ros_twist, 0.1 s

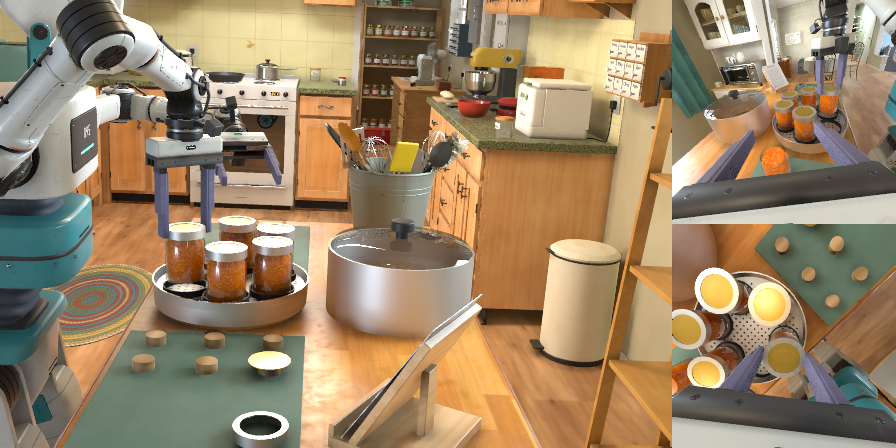R 338 -85 160, 0 0 -100, -84 -54 0, 73. L 447 206 194, 25 -91 -34, -97 -26 0, 108. Camera 496 -1515 561, 8 96 -26, 100 -7 5

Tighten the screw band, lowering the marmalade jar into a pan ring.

right_twist: {linear: {x: 0.000, y: 0.005, z: -0.047}, angular: {x: 0.00, y: 0.00, z: 0.00}}
right_gripper: {position: 0.063}
left_twist: {linear: {x: 0.000, y: 0.000, z: 0.000}, angular: {x: 0.00, y: 0.00, z: 0.00}}
left_gripper: {position: 0.108}
